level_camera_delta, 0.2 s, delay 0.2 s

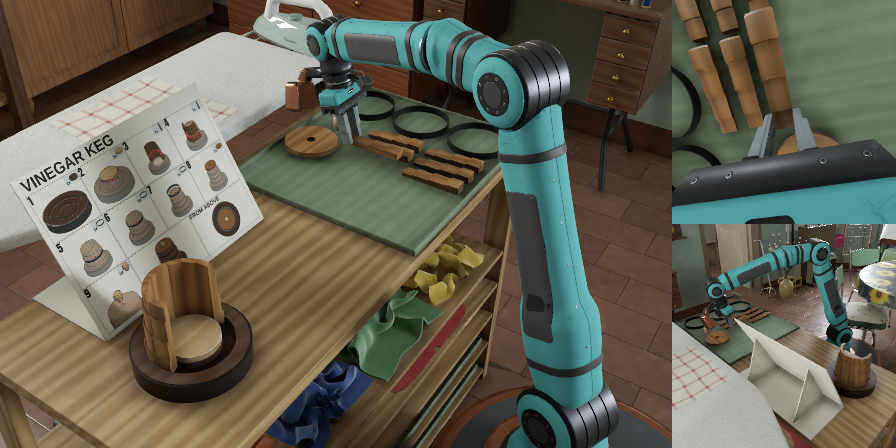R 36 881 1505, 21 97 -15, -56 0 -83, 25. Camera 938, 0 60 80, 100 0 0

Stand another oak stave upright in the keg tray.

R498437456516497528489
